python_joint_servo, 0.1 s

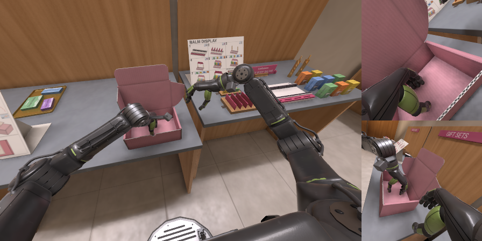R joints 50 43 -28 93 88 -73 -18, 539 -188 991, 4 33 -94, 62 73 28, 50, tips 15 14 125, 21 79 126, 4 79 125, -13 80 121, -28 82 109. L joints 61 20 -66 96 34 -83 53, 535 14 868, -1 1 -100, -98 22 1, 46, tips 15 -16 125, 21 -76 125, 4 -77 125, -12 -78 121, -28 -80 109. Torso joints 385. Base. Camera 102 -20 1356, 68 -16 -71, -23 -97 0
right.servo_j([0.880, 0.758, -0.481, 1.618, 1.539, -1.278, -0.322])
right.gripper.move(0.050)
right.move_thumb(0.015, 0.014, 0.125)
right.move_index(0.021, 0.079, 0.126)
right.move_middle(0.004, 0.079, 0.125)
right.move_ring(-0.013, 0.080, 0.121)
right.move_little(-0.028, 0.082, 0.109)
left.servo_j([1.059, 0.341, -1.155, 1.680, 0.590, -1.443, 0.918])
left.gripper.move(0.046)
left.move_thumb(0.015, -0.016, 0.125)
left.move_index(0.021, -0.076, 0.125)
left.move_middle(0.004, -0.077, 0.125)
left.move_ring(-0.012, -0.078, 0.121)
left.move_little(-0.028, -0.080, 0.109)
torso.move(0.385)
base.move(0.000, 0.000, 0.000)

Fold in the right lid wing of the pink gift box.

right.servo_j([0.862, 0.758, -0.455, 1.580, 1.551, -1.249, -0.222])
right.move_thumb(0.015, 0.015, 0.124)
right.move_index(0.021, 0.079, 0.125)
right.move_middle(0.004, 0.079, 0.126)
right.move_ring(-0.013, 0.080, 0.122)
left.servo_j([1.035, 0.339, -1.168, 1.657, 0.573, -1.413, 0.915])
left.move_thumb(0.015, -0.016, 0.124)
left.move_index(0.021, -0.077, 0.126)
left.move_ring(-0.012, -0.077, 0.122)
left.move_little(-0.028, -0.079, 0.109)
